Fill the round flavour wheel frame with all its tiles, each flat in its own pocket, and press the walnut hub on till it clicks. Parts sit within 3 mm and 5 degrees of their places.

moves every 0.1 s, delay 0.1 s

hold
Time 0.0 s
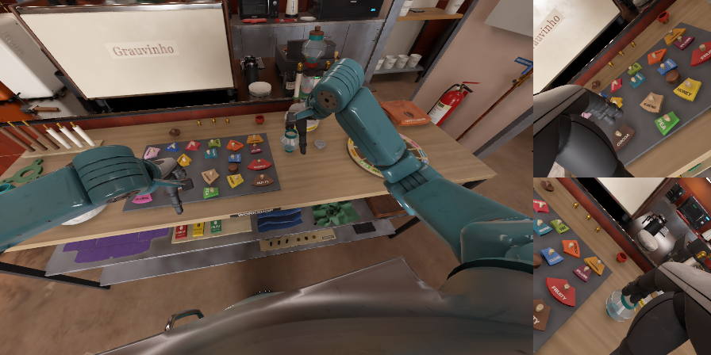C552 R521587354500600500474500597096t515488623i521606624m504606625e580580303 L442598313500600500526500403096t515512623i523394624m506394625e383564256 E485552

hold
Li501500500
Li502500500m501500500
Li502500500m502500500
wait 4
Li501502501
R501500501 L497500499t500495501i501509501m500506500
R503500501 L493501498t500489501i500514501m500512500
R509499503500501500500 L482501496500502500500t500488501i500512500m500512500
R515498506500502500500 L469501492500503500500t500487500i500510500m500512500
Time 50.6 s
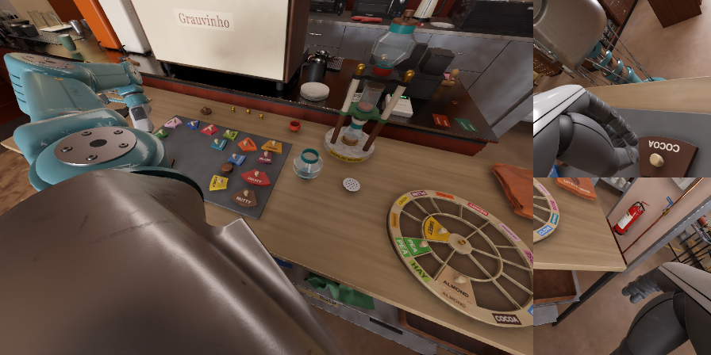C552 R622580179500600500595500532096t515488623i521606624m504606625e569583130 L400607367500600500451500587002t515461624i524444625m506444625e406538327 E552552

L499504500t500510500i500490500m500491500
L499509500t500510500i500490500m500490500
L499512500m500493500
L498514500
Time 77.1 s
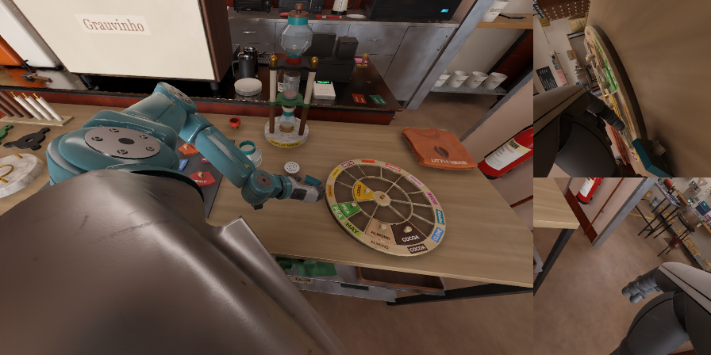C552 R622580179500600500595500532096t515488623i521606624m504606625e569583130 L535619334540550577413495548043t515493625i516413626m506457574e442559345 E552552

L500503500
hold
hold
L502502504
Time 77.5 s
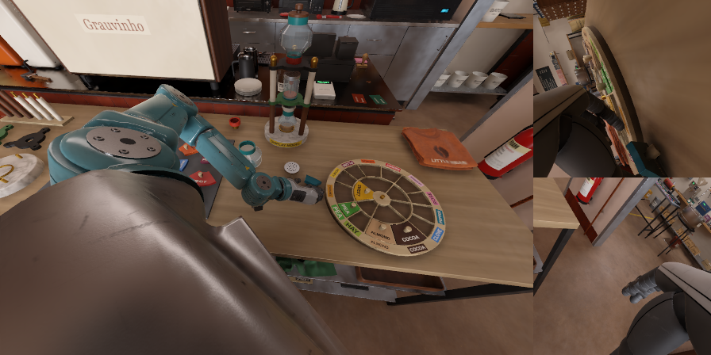C552 R622580179500600500595500532096t515488623i521606624m504606625e569583130 L535621333540550577413495548043t515493625i516413626m506457574e442560345 E552552

L504504508
L506506510
L506507511
L505506510
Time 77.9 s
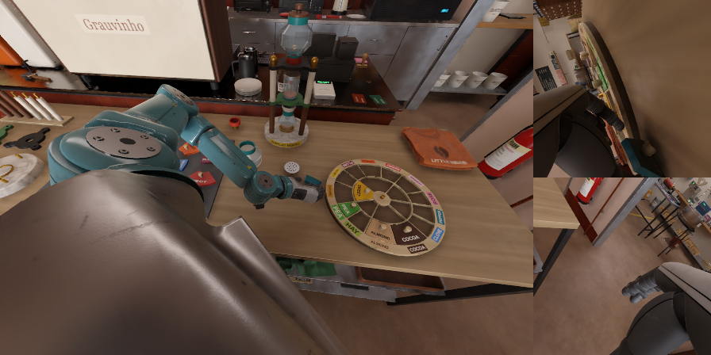C552 R622580179500600500595500532096t515488623i521606624m504606625e569583130 L536622336540550577413495548043t515493625i516413626m506457574e443560345 E552552

L504505509
L504505507e505498502
L503504506
L502503504
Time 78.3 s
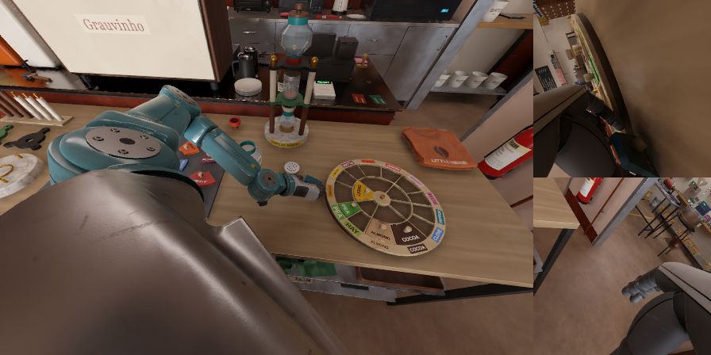C552 R622580179500600500595500532096t515488623i521606624m504606625e569583130 L538625340540550577413495548043t515493625i516413626m506457574e444560346 E552552

L501502502
hold
hold
hold
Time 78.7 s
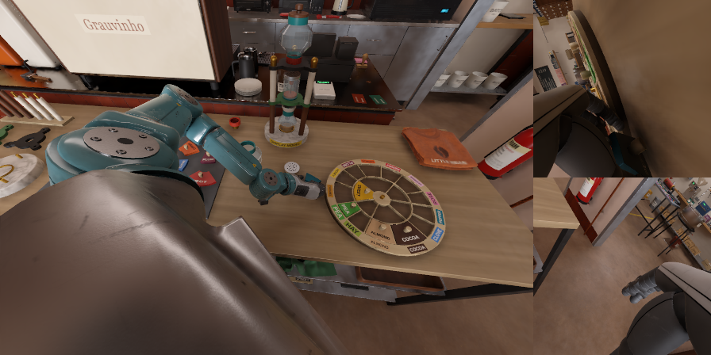C552 R622580179500600500595500532096t515488623i521606624m504606625e569583130 L539626341540550577413495548043t515493625i516413626m506457574e445560346 E552552

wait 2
Lt500495500i500505500
Lt500490500i500511500
Lt500489500i500512500
Lt500498500i500502500
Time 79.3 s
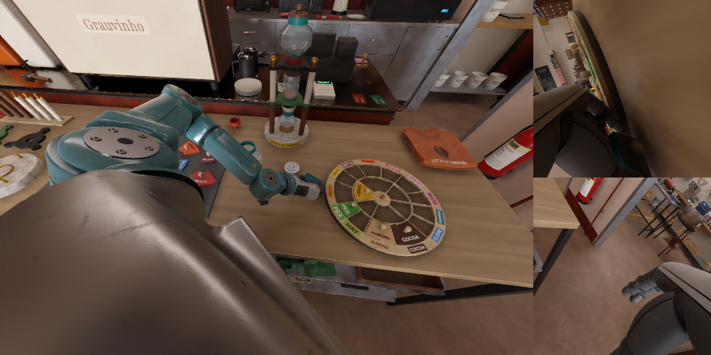C552 R622580179500600500595500532096t515488623i521606624m504606625e569583130 L539626341540550577413495548033t515487625i516421626m506457574e445560346 E552552

Lt500494499i500506499m500500498
Lt501488498i501512498m500500497
Lt501484497i501515497m500500497
Lt501484497i501515497m500500497
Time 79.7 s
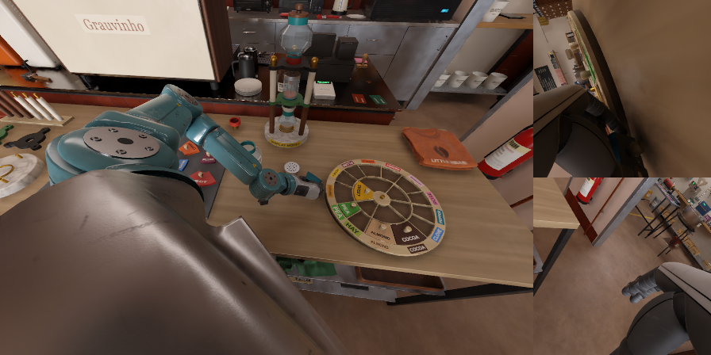C552 R622580179500600500595500532096t515488623i521606624m504606625e569583130 L539626341540550577413495548020t516478624i516430625m506457572e445560346 E552552

Lt499505501i499493501m500500502
Lm500500502
Lt499510502
Lm500500502
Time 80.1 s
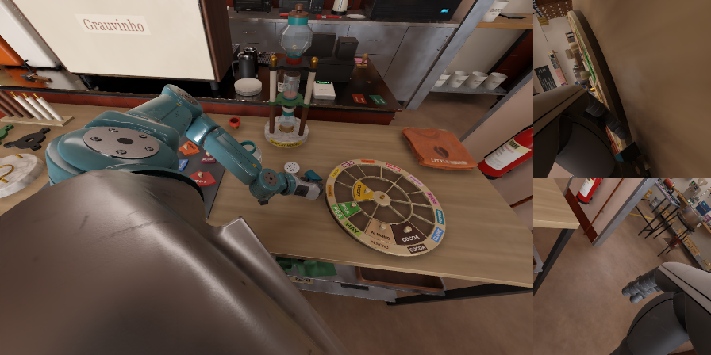C552 R622580179500600500595500532096t515488623i521606624m504606625e569583130 L539626341540550577413495548021t515478624i515428625m506457572e445560346 E552552

hold
hold
L505500501
L509500501
L508498501
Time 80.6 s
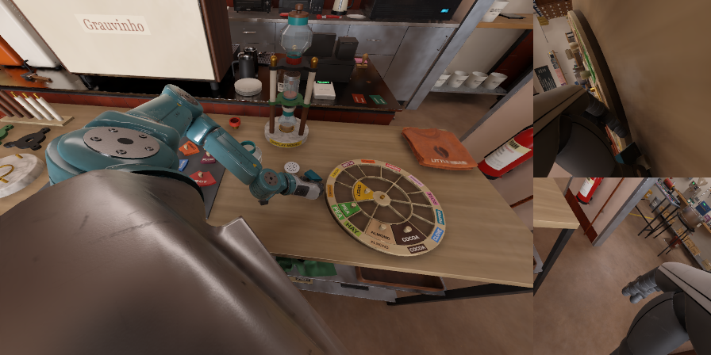C552 R622580179500600500595500532096t515488623i521606624m504606625e569583130 L539626341540550577413495548024t515480624i515426625m506457574e445560346 E552552

L504495502
L503493502
L504492503
L505491504
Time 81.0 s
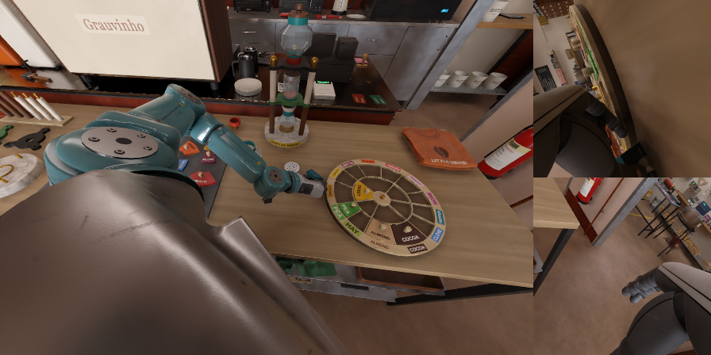C552 R622580179500600500595500532096t515488623i521606624m504606625e569583130 L542624342540550577413495548024t515480624i515426625m506457574e447560346 E552552

L506491505
L507492505
L508492506
L509493507
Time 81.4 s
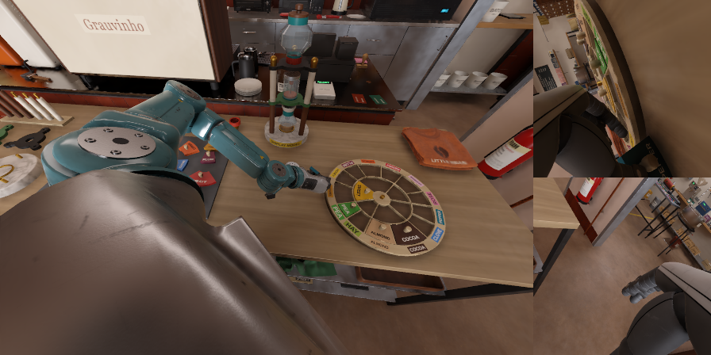C552 R622580179500600500595500532096t515488623i521606624m504606625e569583130 L544620344540550577413495548024t515480624i515426625m506457574e448558347 E552552

L509494507
L509496507
L510497507
L510497508
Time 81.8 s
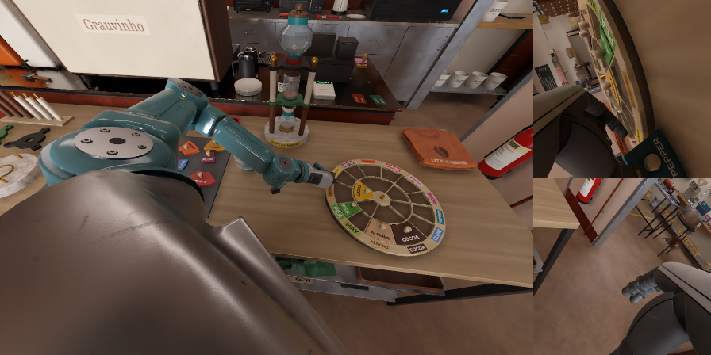C552 R622580179500600500595500532096t515488623i521606624m504606625e569583130 L548618347540550577413495548024t515480624i515426625m506457574e449557347 E552552

L510497508
L509498507
L509500507
L509501506
